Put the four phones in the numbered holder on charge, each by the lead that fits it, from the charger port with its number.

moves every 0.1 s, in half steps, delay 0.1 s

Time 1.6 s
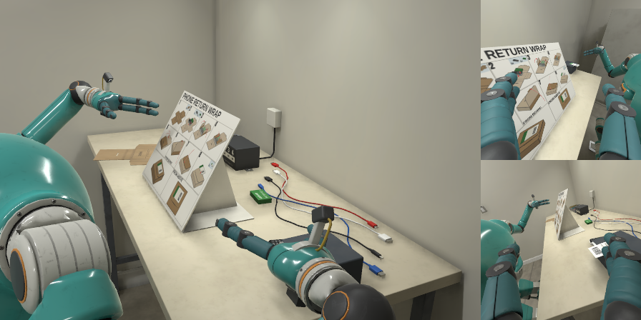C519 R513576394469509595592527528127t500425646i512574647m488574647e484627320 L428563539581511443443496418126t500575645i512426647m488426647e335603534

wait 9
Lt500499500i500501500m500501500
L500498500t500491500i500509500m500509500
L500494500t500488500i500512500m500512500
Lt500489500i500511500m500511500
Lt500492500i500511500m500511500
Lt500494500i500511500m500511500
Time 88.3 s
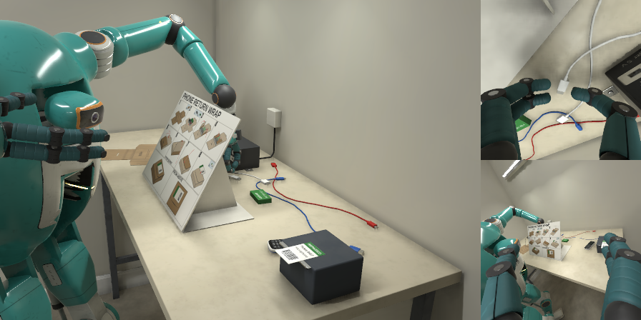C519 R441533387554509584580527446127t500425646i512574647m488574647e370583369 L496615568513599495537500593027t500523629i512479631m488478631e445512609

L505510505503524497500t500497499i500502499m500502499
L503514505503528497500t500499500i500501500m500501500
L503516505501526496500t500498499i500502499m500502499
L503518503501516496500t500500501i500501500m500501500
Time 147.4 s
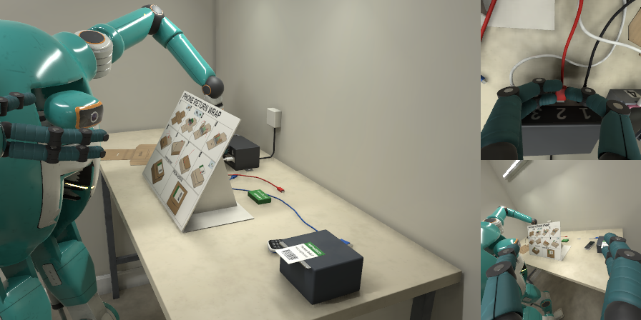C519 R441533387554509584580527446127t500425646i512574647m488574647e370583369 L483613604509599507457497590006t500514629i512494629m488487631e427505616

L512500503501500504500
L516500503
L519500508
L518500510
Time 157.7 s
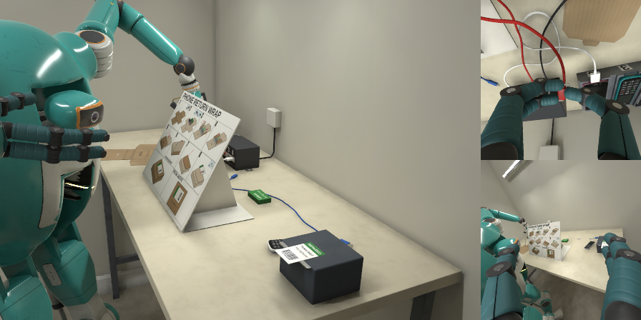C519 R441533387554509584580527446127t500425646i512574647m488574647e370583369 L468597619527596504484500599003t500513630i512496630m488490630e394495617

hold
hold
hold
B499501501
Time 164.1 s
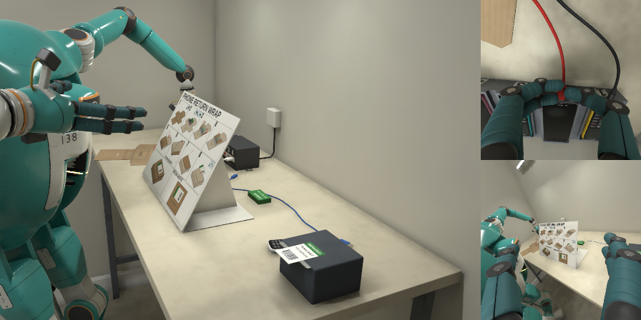C519 R445533417540509591587527459127t500425646i512574647m488574647e377583389 L453612672511599504454501589003t500513629i512496630m488490630e397507642

L519500508
hold
L517500506
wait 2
L510500502
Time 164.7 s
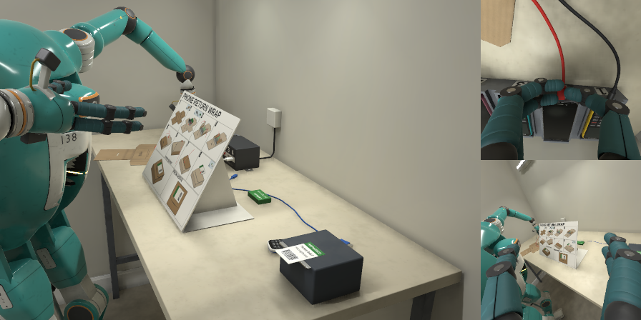C519 R445533417540509591587527459127t500425646i512574647m488574647e377583389 L453612672511599505454501589003t500513629i512496630m488489630e397507642

L504500499498502498500
L504498499495502505500
L506496501493500515500
L510498500496500511500
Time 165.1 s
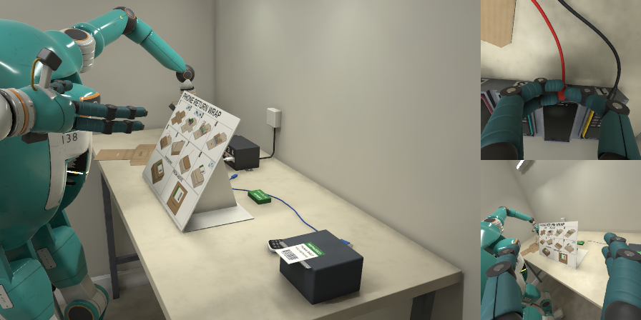C519 R445533418540509591587527459127t500425646i512574647m488574647e377583389 L453612672510599503455502589003t500513629i512496630m488490630e397507642

L512500501
L514500503
L515500507
L517500506
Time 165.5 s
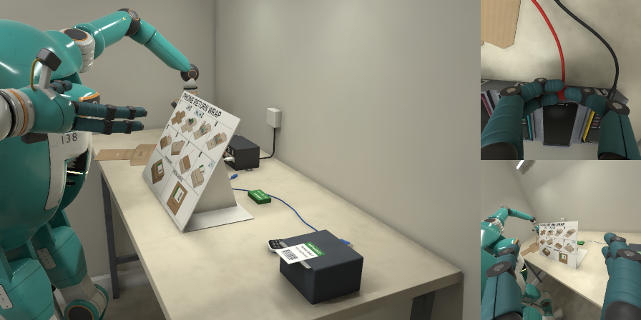C519 R445533417540509591587527459127t500425646i512574647m488574647e377583389 L453612672504600501454501589003t500513629i512496631m488490630e401508642

L519500506
hold
hold
L520502504
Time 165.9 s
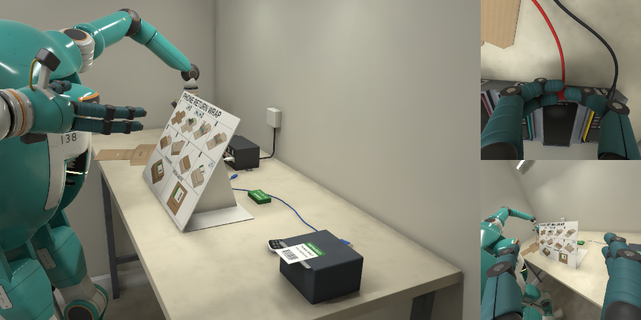C519 R444533417540509591587527459127t500425646i512574647m488574647e377583389 L453612672504600501455501589003t500513629i512496630m488490630e401508642

L522500505
L523500507
L523502509
hold
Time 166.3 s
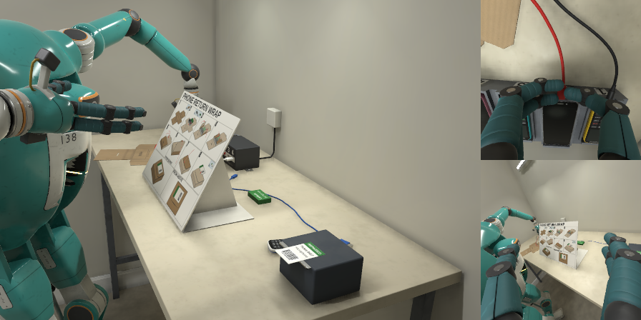C519 R444533417540509591587527459127t500425646i512574647m488574647e377583389 L453612672504600501455501589003t500513629i512496630m488490630e401508642

L525500507
hold
hold
L525502505
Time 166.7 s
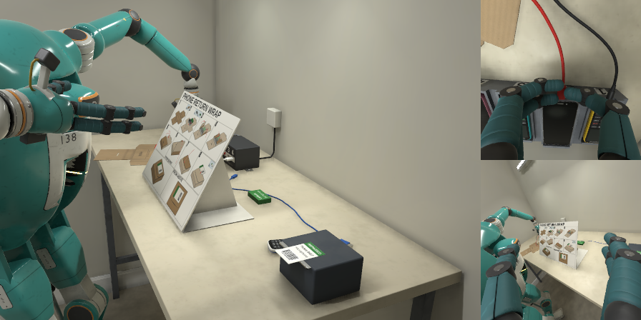C519 R444533417540509591587527459127t500425646i512574647m488574647e377583389 L453612672503600501455501589003t500513629i512496630m488490630e402508642

L527502506499498496500
L527502508
L527500510
L527500510
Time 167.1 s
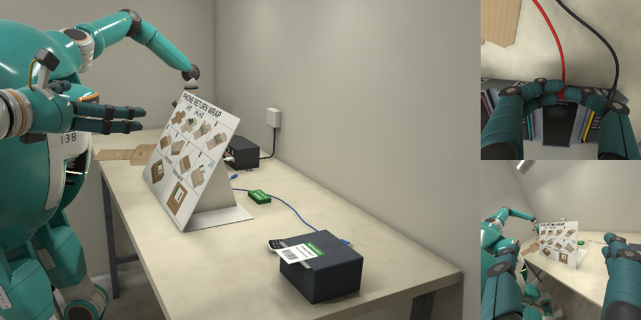C519 R444533417540509591587527459127t500425646i512574647m488574647e377583389 L454612672504600500454502589003t500513629i512496630m488490630e402508642

L527500508
hold
hold
L515500505
L505500503
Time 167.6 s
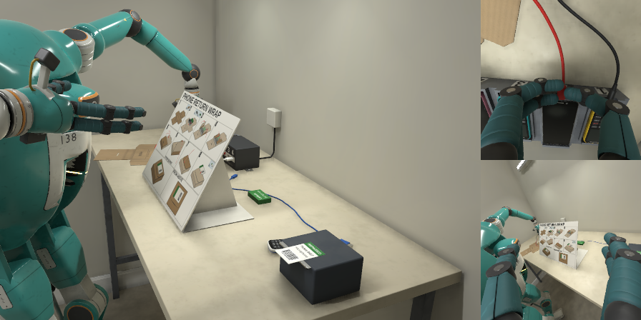C519 R444533417540509591587527459127t500425646i512574647m488574647e377583389 L454612672504600500454502589003t500513629i512496630m488490630e402509642

L502500500
L498500500m500506497
Lt500495497i500502498m500504498
Lt500499499i500495499m500499499
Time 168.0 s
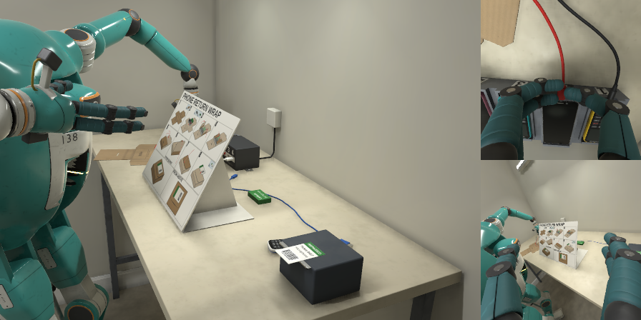C519 R445533418540509591587527459127t500425646i512574647m488574647e377583389 L454612672506600500454502589003t500513629i512496631m488490630e400508642

Lt500502500i500490500m500496500
Lt500503500i500490500m500496500
Li500494501
hold
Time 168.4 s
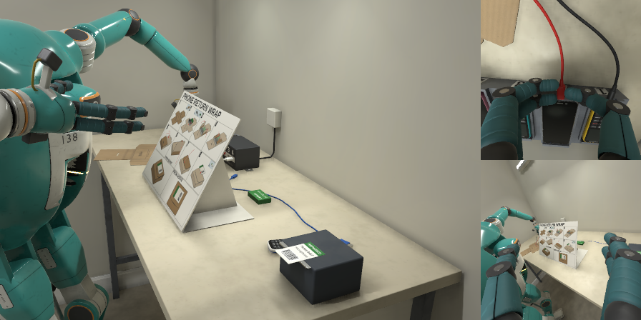C519 R445533418540509591587527459127t500425646i512574647m488574647e377583389 L454612672505600500454502589010t500514629i512488630m488487630e400508642

hold
L500496500
L500484500
L498472500t500503500i500497500m500497500
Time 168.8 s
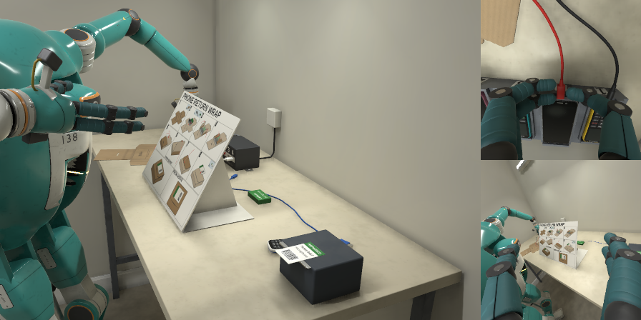C519 R445533418540509591587527459127t500425646i512574647m488574647e377583389 L454611672505600500454502589013t500516629i512485631m488485630e400508642

L489464496
L483458486502500498500
L492458461505496495500
L508462436508492490500
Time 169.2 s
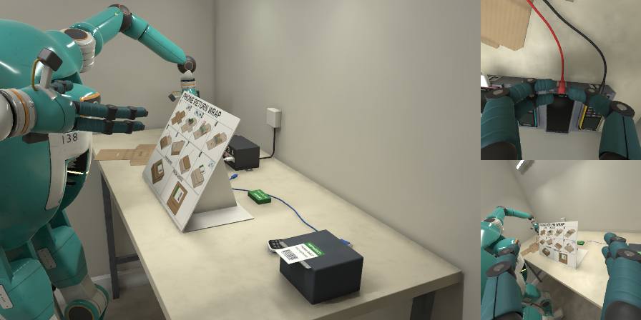C519 R445533418540509591587527459127t500425646i512574647m488574647e377583389 L451603670507600502453502589019t500519629i512483631m488483630e393504643

L527470414512488482500
L542476399515486479500
L548480390515482479500
L551484386512482482500
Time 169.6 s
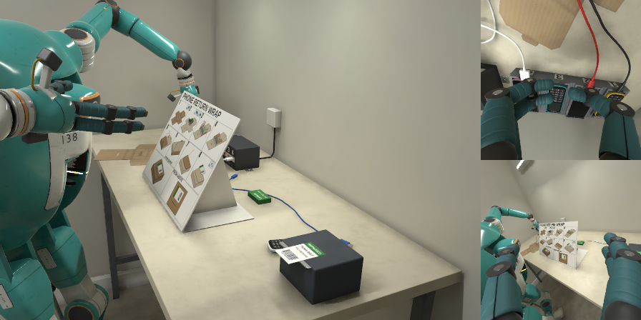C519 R445533418540509591587527459127t500425646i512574647m488574647e377583389 L458596650519597513446500584019t500519629i512483631m488482631e384500642

L553490387507482487500
L553494389504480493500
L553498389500480498500
L555504389497480503500
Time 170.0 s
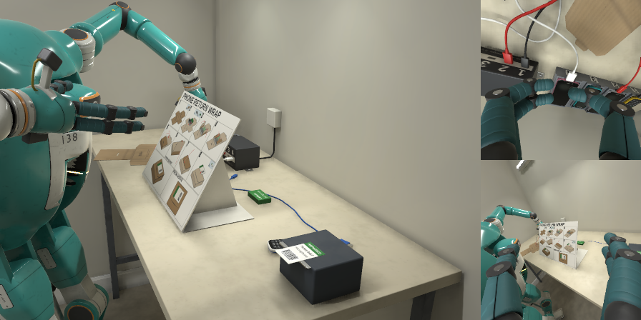C519 R445533418540509591587527459127t500425646i512574647m488574647e377583389 L470594625525595521434501575019t500519629i512483631m488482631e395503642

L555506389495480505500e611522469
L553506389493480505500
L553512389493476505500
L548526390492472507500
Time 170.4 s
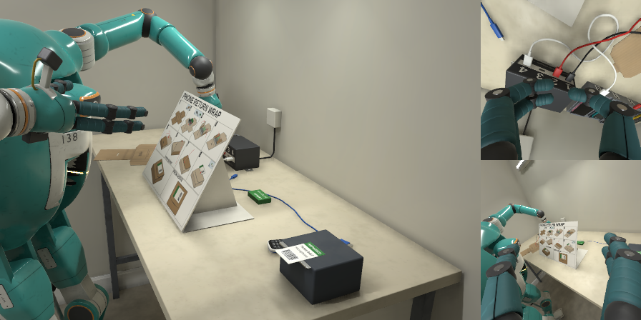C519 R445533418540509591587527459127t500425646i512574647m488574647e377583389 L482595600518596520423502564019t500519629i512483631m488482631e418508635

L545538395490466506500
L541550403491460504500e585538428
L532552417491460504500e569536435
L525548432491464502500
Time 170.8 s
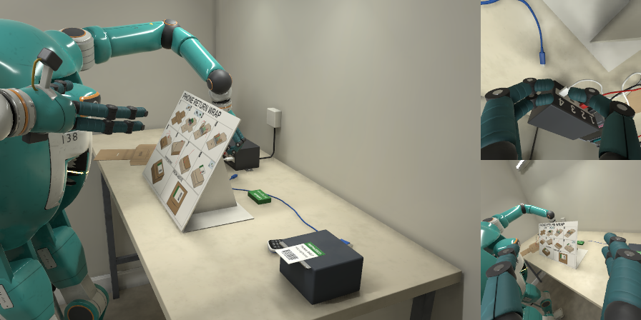C519 R445533418540509591587527459127t500425646i512574647m488574647e377583389 L492604577509598517409501541019t500519629i512483631m488482631e440516620

L519540451493472503500
L516526465494480501500
L507516479496488499500
hold
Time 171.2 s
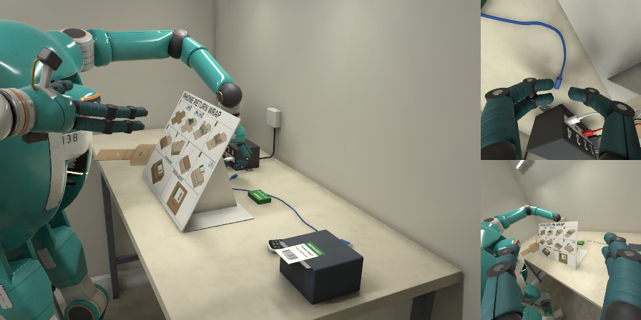C519 R445533418540509591587527459127t500425646i512574647m488574647e378583389 L496612567504599513402501522019t500519629i512483631m488482631e449523610

L500500500
hold
L500502502500502500500
L503508507504514501500
L504516511506528499500
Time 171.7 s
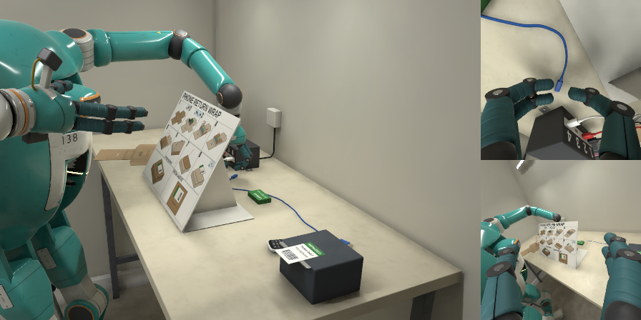C519 R445533418540509591587527459127t500425646i512574647m488574647e377583389 L496613567504599513402502521019t500519629i512483631m488482631e449524610

L506522511506534499500
L506524511506534499500
L504524509504524499500
L501522504502512498500
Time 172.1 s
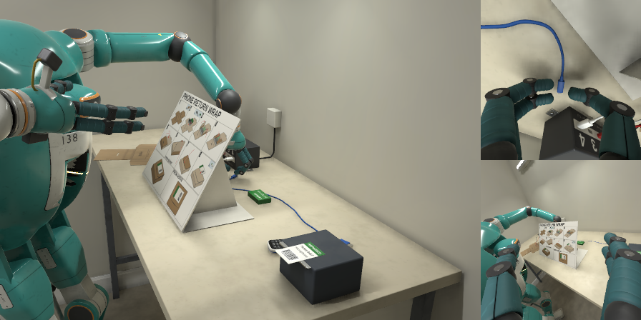C519 R445533418540509591587527459127t500425646i512574647m488574647e377583389 L497617569508598517410500544019t500519629i512483631m488482631e450526609

L500520502
L500518500
L500512500
hold
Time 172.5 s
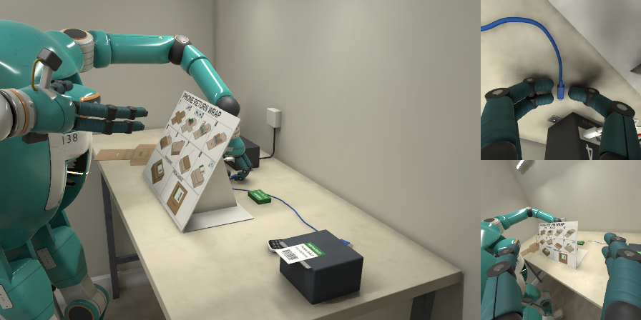C519 R445533418540509591587527459127t500425646i512574647m488574647e377583389 L498621570510598518412500548019t500519629i512483630m488482631e450528609

hold
L498502500
L497500497t500495500i500503501m500504500
Lt500494500i500504501m500505500
Li500504501m500505500
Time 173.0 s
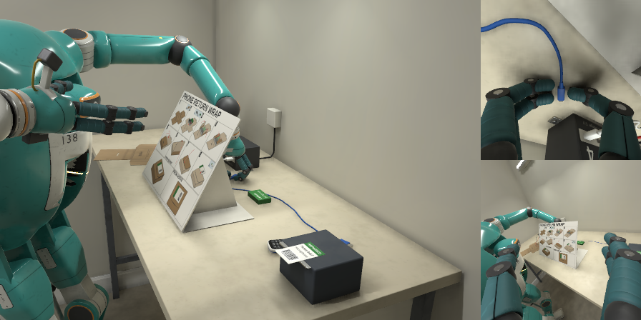C519 R445533418540509591587527459127t500425646i512574647m488574647e377583389 L498622570510598517412500548015t500516629i512485630m488484631e450528609

L500500500t500496500i500504501m500505500
Li500504501m500505500
Lt500497500i500504500m500505500
Lt500499500i500505500m500502500
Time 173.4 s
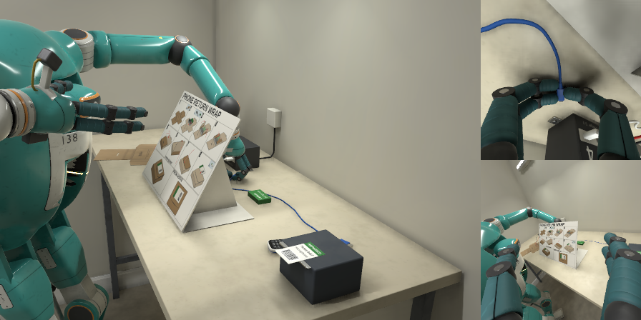C519 R445533418540509591587527459127t500425646i512574647m488574647e377583389 L498621569510598517412500548005t500512629i512490630m488490631e450528609

Lt500502500i500505500m500500499
Li500505500m500500499
Lt500501500i500505500
Li500505500
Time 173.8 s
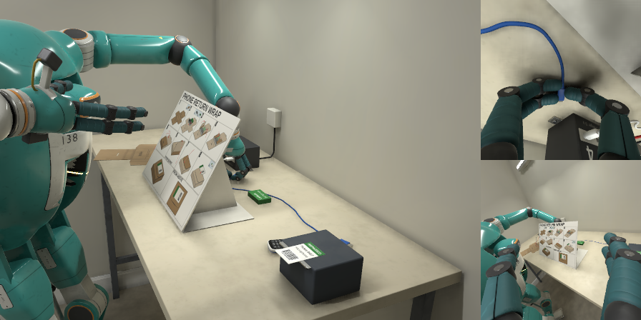C519 R445533418540509591587527459127t500425646i512574647m488574647e377583389 L498621569510598517412500548004t500514630i512494631m488490630e450528609

Li500505500
Lt500497499i500501499m500502500
Lt500495498i500502498m500503499
hold
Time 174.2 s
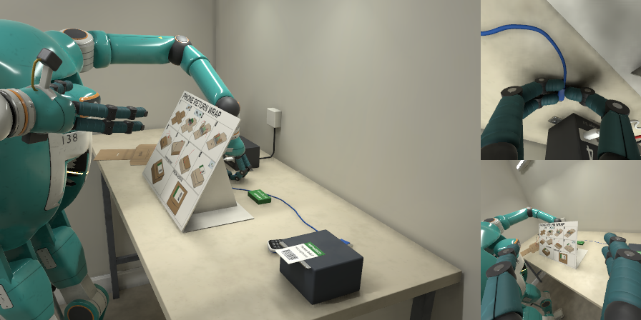C519 R445533418540509591587527459127t500425646i512574647m488574647e377583389 L498621569510598517412500548003t500513630i512496631m488490631e450528609

Li500503498m500503498
Lt500495497m500504498
Li500504498
Lt500494497m500505498
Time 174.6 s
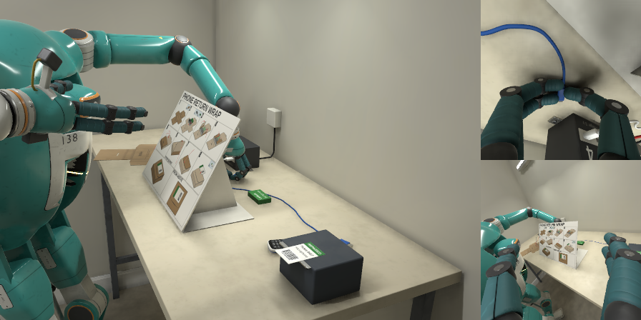C519 R445533418540509591587527459127t500425646i512574647m488574647e377583389 L498621569510598517412500548002t500512629i512496631m488490631e450528609

L500498500
L500488500t500493496i500505497m500506497
L502474500i500506497e498478502
L502456502t500493496
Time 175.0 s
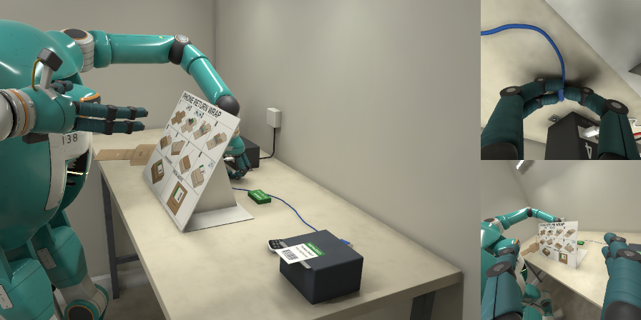C519 R445533418540509591587527459127t500425646i512574647m488574647e377583389 L497620570510598517412500548002t500512630i512496631m488490631e450528609

L503446507500496500500
L507442526502482500500
L514438548504466499500
L517434575508452500500
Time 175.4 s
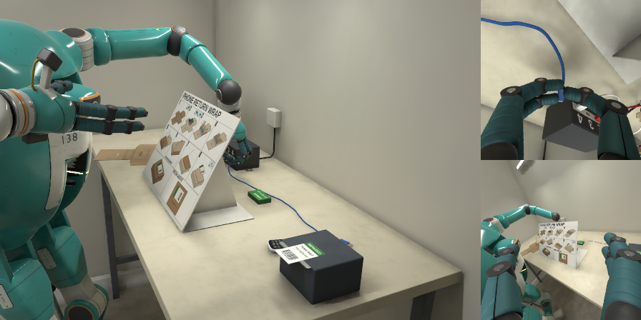C519 R445533417540509591587527459127t500425646i512574647m488574647e377583389 L499607574508598519408500540002t500512630i512496631m488490631e448521612

L514438595508442500500
L501452611510444500500e469472532
L482472623512450501500e463478537
L471484627512458501500e456486544
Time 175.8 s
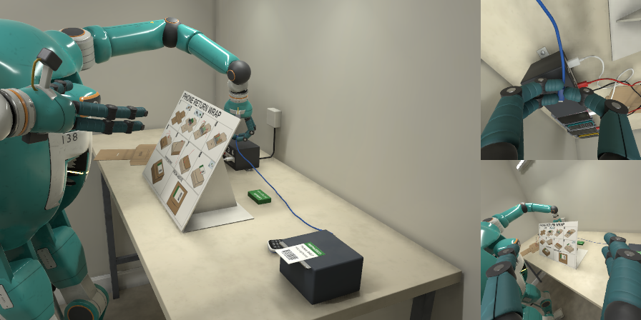C519 R445533418540509591587527459127t500425646i512574647m488574647e377583389 L499595596499596527400499499002t500512630i512496631m488490631e443515618

L465494625512464501500i500506496e454490541
L459498624510468502500
L455500623510474502500
L447506622510480502500t500494497i500504497m500505497
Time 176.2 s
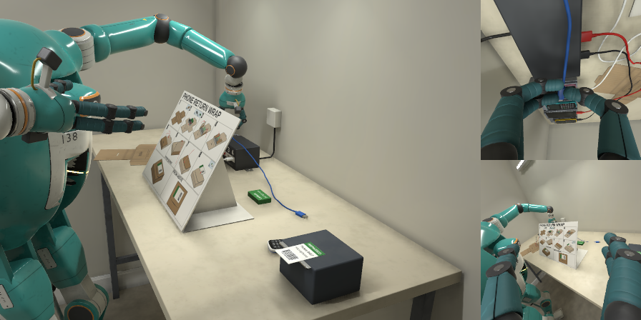C519 R445533418540509591587527459127t500425646i512574647m488574647e377583389 L490594624490594532404499472002t500512630i512496631m488490631e432512627

L442506616508486502500
L430506608508496502500
L416508596506508501500m500505498
L398508576504522501500
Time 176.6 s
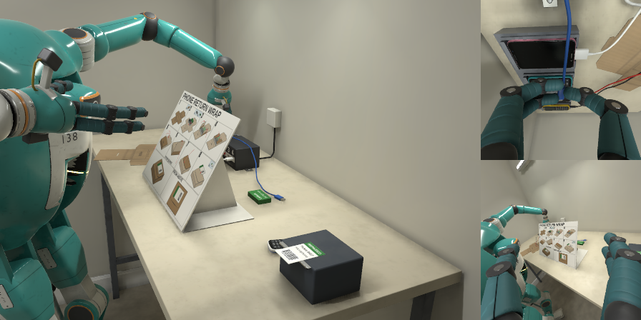C519 R445533418540509591587527459127t500425646i512574647m488574647e377583389 L476595649487592537406500466002t500512630i512496631m488490631e419511635

L381508556502536500500
L372506536500546500500
L371506521498552502500e361458507
L386510506495562503500t500493496i500506497m500506497
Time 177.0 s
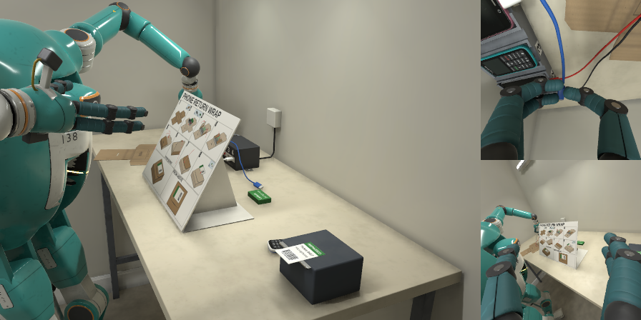C519 R445533418540509591587527459127t500425646i512574647m488574647e377583389 L449597661498591541400500494002t500512630i512496631m488490631e394503642

L411516493491570504500
L453518482486572507500m500507496
L492522472484572509500t500492495
L517522467483570511500e503502503
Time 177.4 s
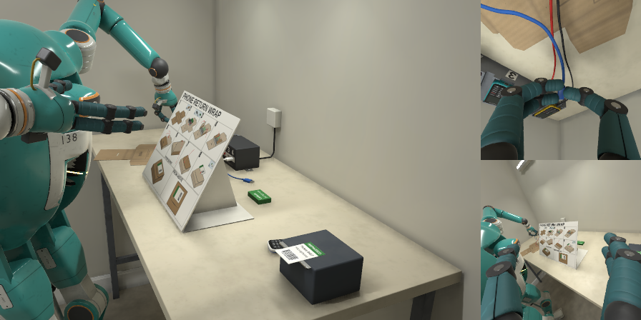C519 R445533417540509591587527459127t500425646i512574647m488574647e377583389 L434601658514594531411498546002t500512630i512496631m488490632e372496640

L528522467483564511500
L538524474486556509500
L547524483490544508500
L554524495493532505500
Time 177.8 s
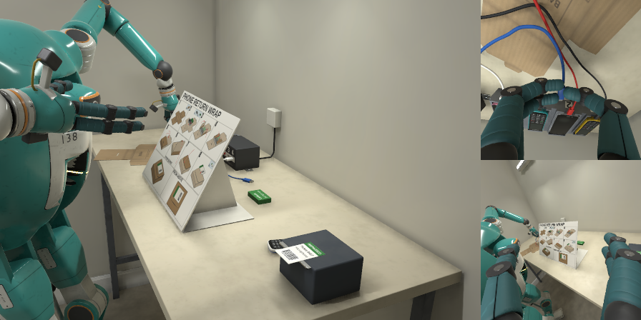C519 R445533418540509591587527459127t500425646i512574647m488574647e377583389 L441606651517598514441499581002t500512630i512496631m488490632e376497641

L556526504495524503500
L550522507497516503500
L540516505500512502500
L524508503
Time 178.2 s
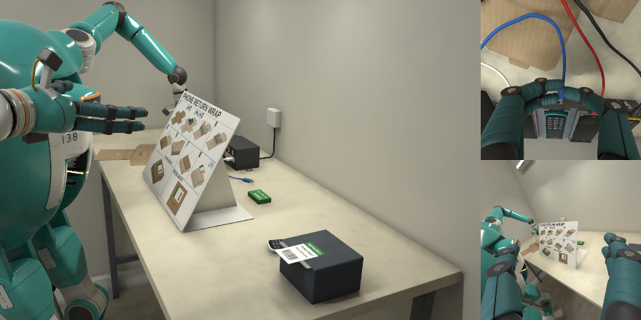C519 R445533418540509591587527459127t500425646i512574647m488574647e377583389 L453611652516598508455500589002t500512630i512496631m488490632e389502642

hold
L500500502500500500500
hold
hold
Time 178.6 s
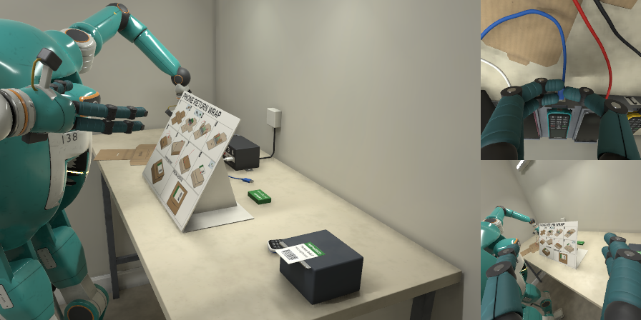C519 R445533418540509591587527459127t500425646i512574647m488574647e377583389 L455612652516598508457500590002t500512630i512496631m488490632e392503643

L508500502500498500500
L515500505500496500500
L519500508500496500500
L519500508
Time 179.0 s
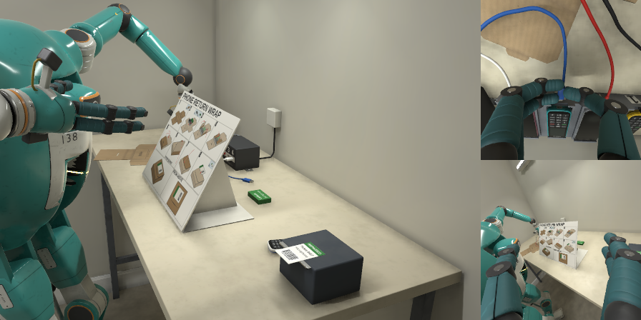C519 R445533418540509591587527459127t500425646i512574647m488574647e377583389 L457612653516598508455500589002t500512630i512496631m488490632e393504642

L515500505
L511500504
L507500504
L506502501
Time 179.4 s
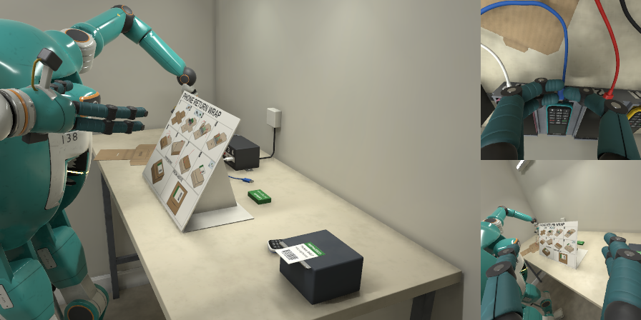C519 R445533418540509591587527459127t500425646i512574647m488574647e377583389 L460612654516598508455500589002t500512630i512496631m488490632e396505642

L504502501
L503502503t500494497i500505497m500505497
L503502503t500495497i500504497
L503502503t500494497i500505497
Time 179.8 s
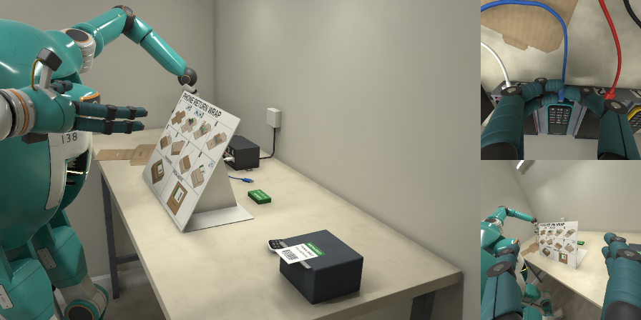C519 R445533417540509591587527459127t500425646i512574647m488574647e377583389 L461612654516598508455500589002t500512630i512496631m488490631e396505642

Lt500493496m500506497
hold
Lt500492495i500507496m500507496
hold
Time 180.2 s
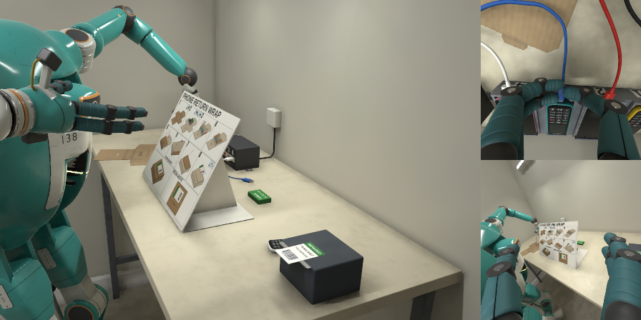C519 R445533417540509591587527459127t500425646i512574647m488574647e377583389 L461612655516598508455500589002t500512630i512496631m488490631e397505642

hold
Li500506496
hold
hold
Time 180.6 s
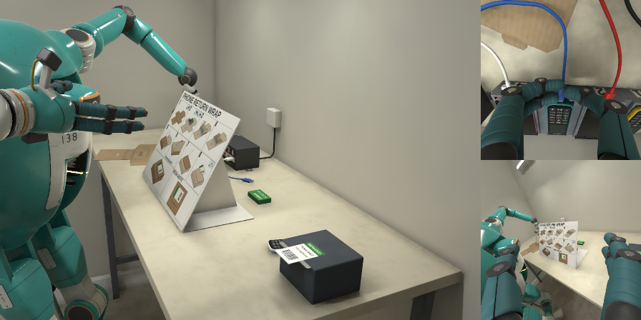C519 R445533417540509591587527459127t500425646i512574647m488574647e377583389 L461612655516598508455500589002t500512630i512496631m488490631e397505642

L505500503505498503500
L507500504511498504500
L508500502510500502500
L508500502
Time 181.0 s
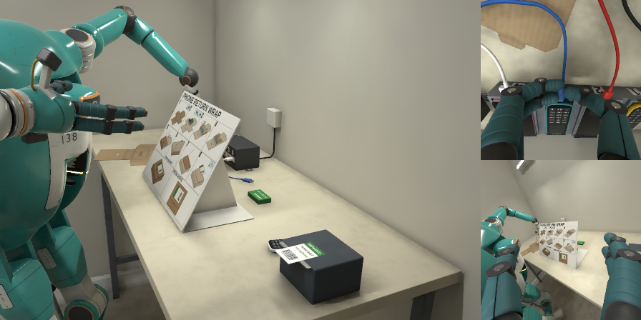C519 R445533417540509591587527459127t500425646i512574647m488574647e377583389 L461612655513598513454494589002t500512630i512496631m488490631e397506642

L508500502488500497500
L509498504477500495500
hold
L509498504500500502500
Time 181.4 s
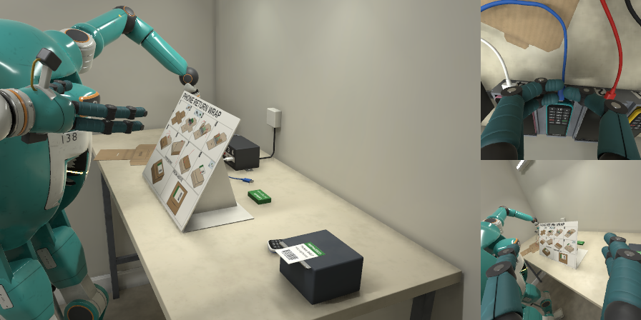C519 R445533417540509591587527459127t500425646i512574647m488574647e377583389 L461612655515599504454503589002t500512630i512496631m488490631e397506642

L514498503505500505500
L516498503505500503500
L515498505
L515500507
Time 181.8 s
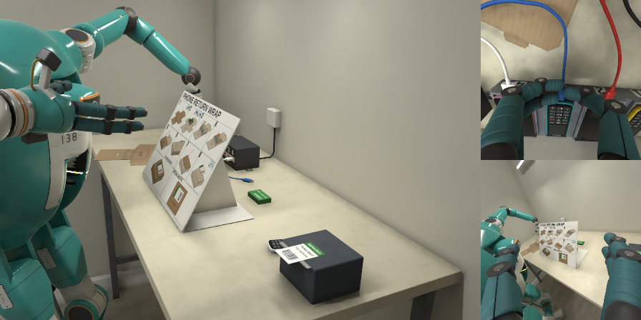C519 R445533417540509591587527459127t500425646i512574647m488574647e377583389 L461612655512599507454499589002t500512630i512496631m488490631e399506642

L515500507
L513500505
hold
hold
L507500504
